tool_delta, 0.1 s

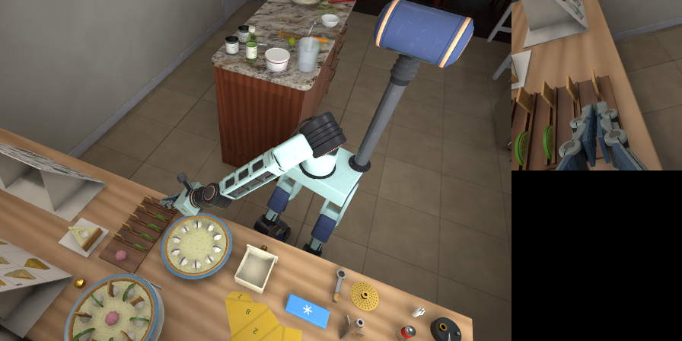R -294 902 568, -73 61 30, 38 0 92, 3. Base. Camera 979, 2 78 62, 100 -3 0

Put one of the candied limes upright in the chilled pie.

R505493480510500492497 B500500500
